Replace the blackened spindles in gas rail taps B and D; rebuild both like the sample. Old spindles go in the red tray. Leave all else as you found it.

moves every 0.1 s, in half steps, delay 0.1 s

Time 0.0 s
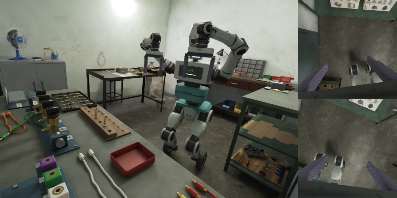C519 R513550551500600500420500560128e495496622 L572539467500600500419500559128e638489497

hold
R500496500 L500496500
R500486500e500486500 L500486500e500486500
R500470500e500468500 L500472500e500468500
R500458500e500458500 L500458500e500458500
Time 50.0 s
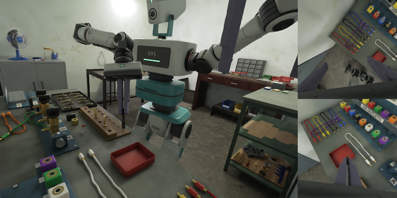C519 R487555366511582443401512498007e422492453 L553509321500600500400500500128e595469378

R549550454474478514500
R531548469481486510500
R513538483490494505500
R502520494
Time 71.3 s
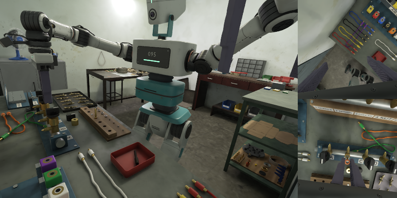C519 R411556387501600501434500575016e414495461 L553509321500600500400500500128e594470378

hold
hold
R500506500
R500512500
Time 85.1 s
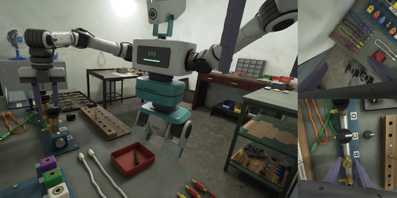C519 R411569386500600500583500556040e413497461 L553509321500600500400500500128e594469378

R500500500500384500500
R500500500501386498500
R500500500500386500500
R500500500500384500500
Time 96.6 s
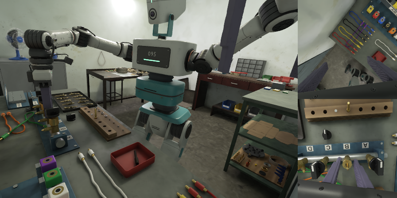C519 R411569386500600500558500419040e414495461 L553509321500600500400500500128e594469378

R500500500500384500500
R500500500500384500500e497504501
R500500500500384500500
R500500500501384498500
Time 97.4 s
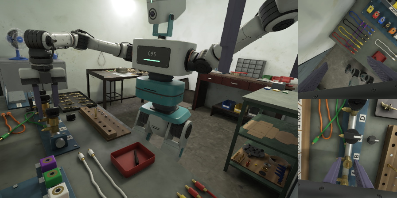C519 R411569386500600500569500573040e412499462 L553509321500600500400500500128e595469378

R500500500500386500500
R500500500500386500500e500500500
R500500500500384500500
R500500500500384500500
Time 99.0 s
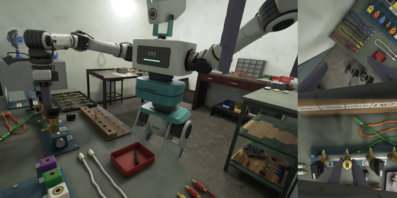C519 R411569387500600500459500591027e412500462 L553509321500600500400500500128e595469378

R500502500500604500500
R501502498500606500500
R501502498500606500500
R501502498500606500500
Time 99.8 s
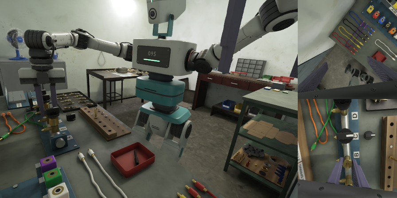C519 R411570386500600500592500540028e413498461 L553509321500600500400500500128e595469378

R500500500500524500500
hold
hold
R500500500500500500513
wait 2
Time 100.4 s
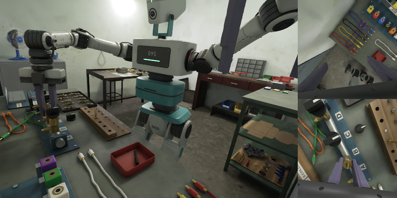C519 R411570386500600500599500512027e413497461 L553509321500600500400500500128e595469378

hold
hold
hold
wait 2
R500482500500486500500
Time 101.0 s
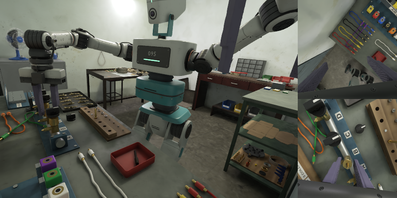C519 R411570386500600500599500512040e413497461 L553509321500600500400500500128e595469378

R500464500500466500500
R502448501500446500500
R504442506500428500500
R515456529500418500500
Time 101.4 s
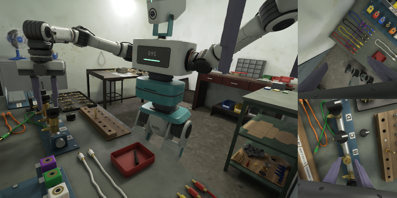C519 R411561387500600500591500542040e413495462 L553509321500600500400500500128e595469378

R525480554500412500500
R524506573500404500500e459494566
R517528581503396499500
R508546582503392499500
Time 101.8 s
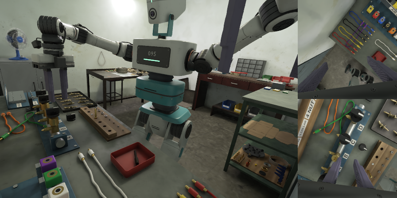C519 R416558399499600499541501591040e407492472 L553509321500600500400500500128e595469378

R501556577501390498500
R495568564501392498500
R493572548503398499500e482534538
R497560526502422501500e491526520
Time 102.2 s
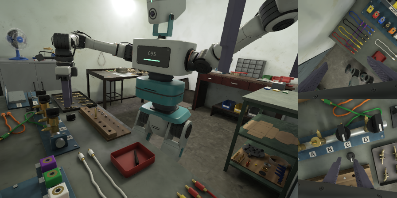C519 R416571414500600499461501592040e399499487 L553509322500600500400500500128e595469378

R498542510500452500500e497518503
R499522504500478500500
hold
hold
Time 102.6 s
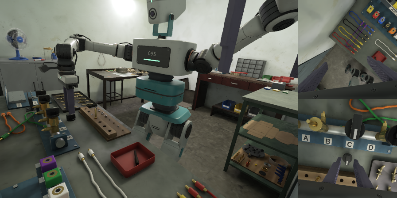C519 R415579417500600499434500575040e398503490 L553509321500600500400500500128e595469378

hold
R501518498
R501534498
R502530501
R500516500500500500460
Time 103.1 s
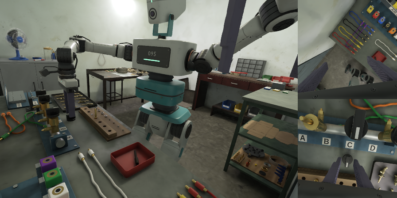C519 R415584417500600500434500576040e398505489 L553509321500600500400500500128e595469378

R500508500
R500504500
R500502500
hold
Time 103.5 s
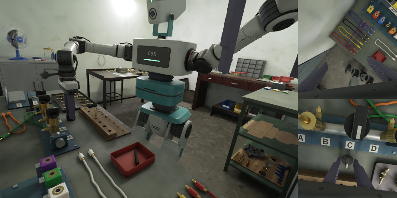C519 R416585417500600500434500575037e397506489 L553509321500600500400500500128e595469378

hold
hold
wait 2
R500490500
R501474498
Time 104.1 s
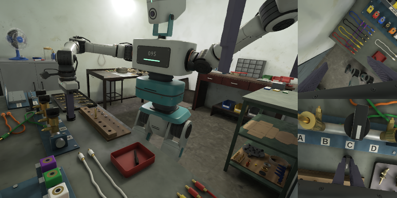C519 R415585417500600500434500575013e397506489 L553509321500600500400500500128e595469378

R501450496
R501432492
R502420482
R502416471
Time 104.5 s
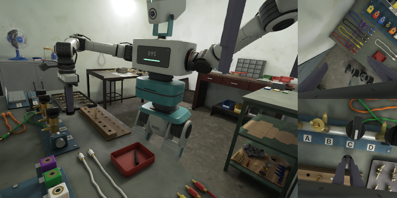C519 R416575416500600499434500575013e398502489 L553509321500600500400500500128e595469378

R503418456e522460457
R504424444e529462445
R500436432e534470436
R492450423
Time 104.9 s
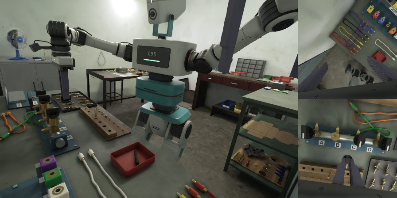C519 R416557407500600500434500575013e402494480 L553509321500600500400500500128e594469378

R482470421
R476490425
R477508447
R484516473
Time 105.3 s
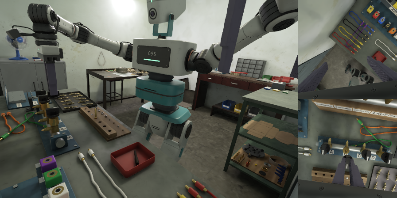C519 R413550390501600501434500575013e412492464 L553509321500600500400500500128e595469378

R490512492
hold
R498502499
hold
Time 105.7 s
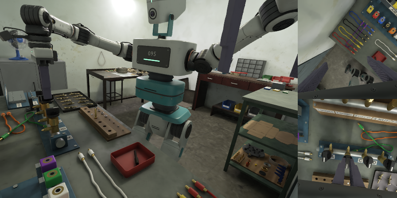C519 R411552387500600500434500575013e414493461 L553509321500600500400500500128e595469378

hold
R499506502
R499512502
R500516500
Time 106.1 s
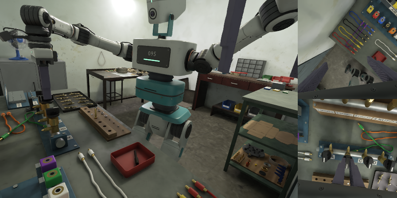C519 R411553387500600500434500575013e414493461 L553509321500600500400500500128e595469378

R500514500
hold
hold
hold
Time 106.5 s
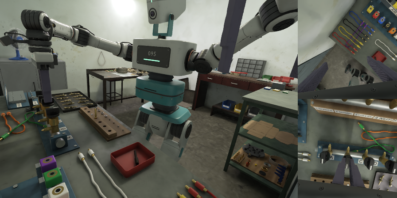C519 R411555387500600500434500575013e413495462 L553509321500600500400500500128e595469378

R500512500
R500526500
R500532500
R500530500
R500542500
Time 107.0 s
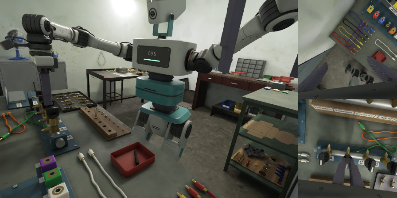C519 R411558387500600500434500575013e413496462 L553509322500600500400500500128e595469378

R500552500
R500556500
hold
hold
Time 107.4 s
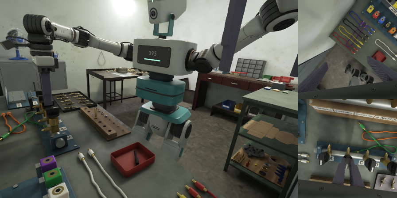C519 R411558387499600499435501576013e413496462 L554508322499600499400499500128e595469378

R500528500
R500506500
R500498500
R500494500
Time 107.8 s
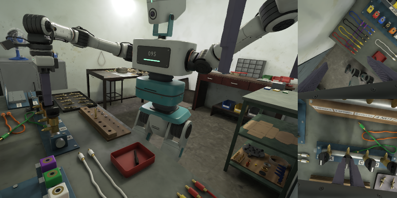C519 R411558387499600499434500576013e412496462 L553509321500600500400500500128e595469378

hold
hold
R500494500503500499517
R500496500
hold
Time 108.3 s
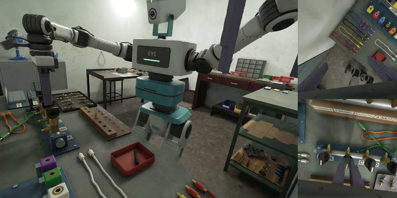C519 R411558387499600500434500576013e413496462 L553509321500600500400500500128e595469378

hold
R502500501
hold
hold
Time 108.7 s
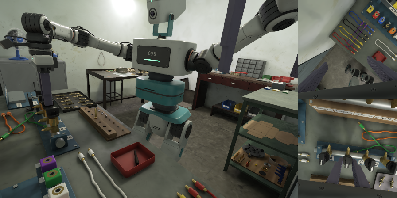C519 R411558386500600500434500576030e413496461 L553509321500600500400500500128e595469378

hold
hold
R500486500
R497472503
R485460518
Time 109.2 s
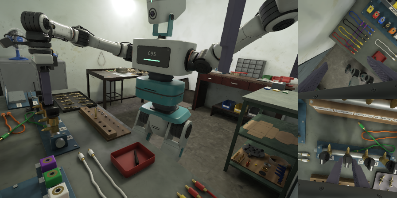C519 R411556387500600500435500576030e413495461 L553509321500600500400500500128e595469378

R469456538
R452464555
R441480568
R434494574e463494572
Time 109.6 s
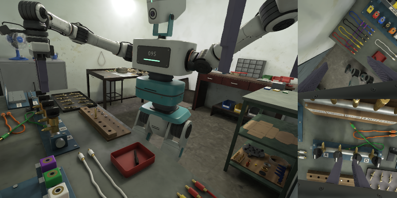C519 R403548396500600500434500576030e409492468 L553509321500600500400500500128e595469378

R434504574
R438516571
R442530564
R460540545
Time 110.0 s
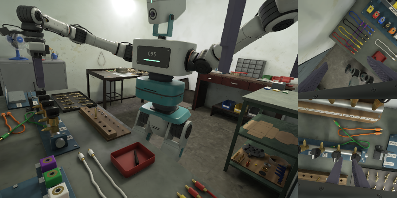C519 R389549412500600500434500576030e402492484 L553509321500600500400500500128e594469378

R481544523
R493534508
R497520501500500500470
R500508500
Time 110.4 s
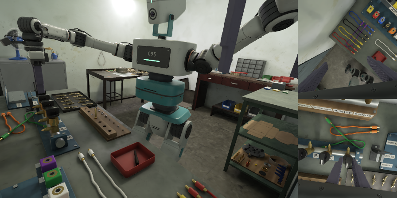C519 R385557417500600500434500575030e399496490 L553509321500600500400500500128e594469378

R500504500
hold
hold
hold
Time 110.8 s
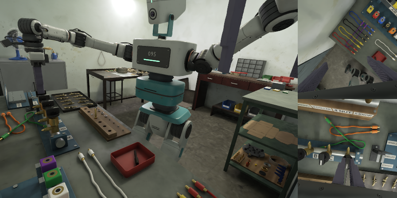C519 R385558417500600500434500575013e398497490 L553509321500600500400500500128e594469378

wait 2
R500484500
R500466500
R500446500
R502454501
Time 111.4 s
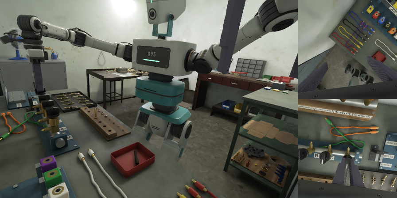C519 R384553417500600500434500576013e399496490 L553509321500600500400500500128e594469378

R501478498
R501494498
hold
hold
R503490503
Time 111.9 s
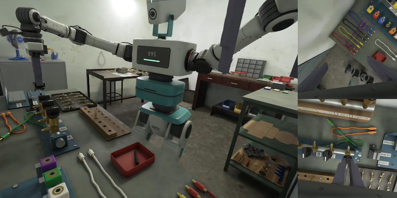C519 R385549416500600500434500575013e399493489 L553509321500600500400500500128e594469378

R512480507
R539482510
R566492507
R583506494e501492503
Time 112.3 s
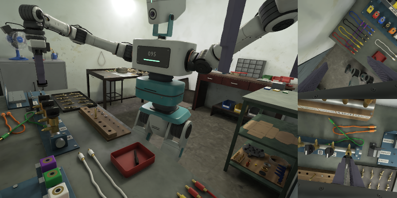C519 R389546418500600500434500576013e399492491 L553509321500600500400500500128e594469378

R590522482e505494487
R590534471
R583544465
R577552460
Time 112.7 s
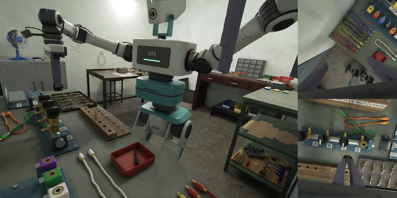C519 R408550414499600500434499576013e400491488 L553509321500600500400500500128e595469378

R569558457
R562566459
R552574462
R540584468
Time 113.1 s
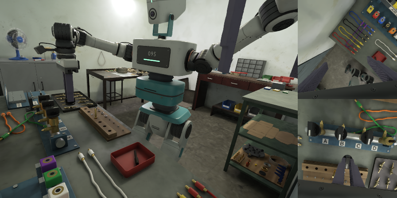C519 R423563405500600501434499576013e403496477 L553509321500600500400500500128e595469378

R528586476e512530468
R516574487e506524483
R506554496e500526494
R500532500e499518497
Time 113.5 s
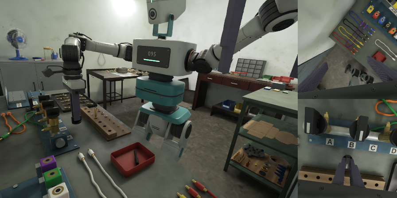C519 R430581400500600501434500576013e406503470 L553509321500600500400500500128e594469378

R500514500500500500527
R498506499
hold
hold
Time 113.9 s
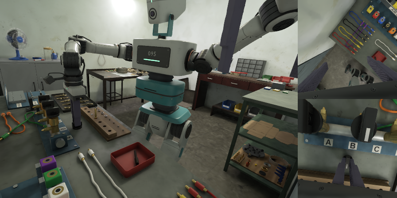C519 R430585400500600500434500576013e406505470 L553509321500600500400500500128e595469378

R500502500
hold
hold
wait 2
R500484500
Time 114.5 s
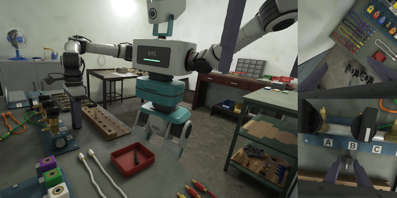C519 R430586400500600500435500576040e406505470 L553509321500600500400500500128e595469378

R499464502500504500500
R491442507500528500500
R483426513500556500500
R471428521500582500500
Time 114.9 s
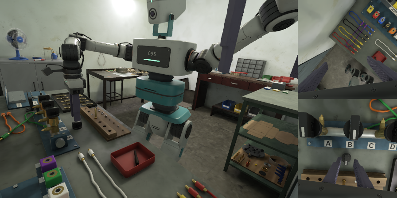C519 R429576401500600500447500584040e405502471 L553509321500600500400500500128e595469378

R463440531500600500500
R453452534500608500500e488466545
R447458534500610500500
R443462534501610498500
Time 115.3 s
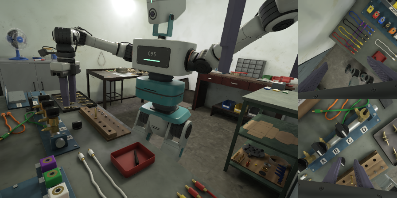C519 R420563407500600500519501598040e403494479 L553509321500600500400500500128e595469378

R441468534501608498500
R437474532502608501500
R434478529502610501500
R432484524500610500500e497486526
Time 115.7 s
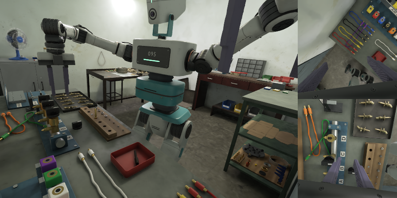C519 R406557415500600500586500551040e400491489 L553509321500600500400500500128e594469378

R427490518500608500500
R426498509501608503500
R429510502502606501500
R449528494500598500500
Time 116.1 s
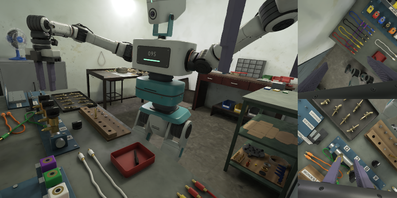C519 R390555418500600500596500471040e400489493 L553509321500600500400500500128e595469378

R471542491499586502500
R488552493501574503500
R497554497499562502500e499508497
R500540500499536502500e498506499
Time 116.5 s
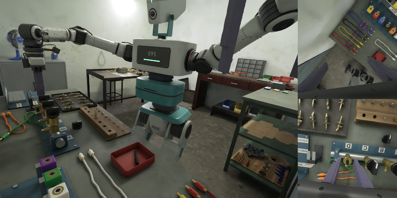C519 R385565417500600500560500420040e399493490 L553509321500600500400500500128e595469378

R500520500500512500460e499506497
R500510500
hold
R500500500
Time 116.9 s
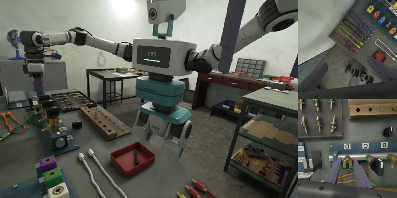C519 R385569417500600500551500414028e399494490 L553509321500600500400500500128e595469378

hold
R500500500
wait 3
R500498500499454502500
R500498500500410500500
R500498500500396500500
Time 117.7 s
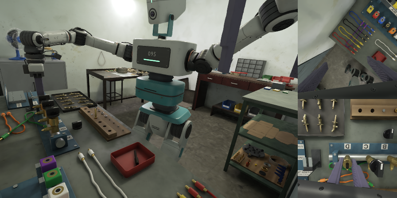C519 R385569417500600500562500422027e399494490 L553509321500600500400500500128e595469378

R500496500500394500500
R500496500500394500500
R500496500500396500500e500498504
R500496500500396500500
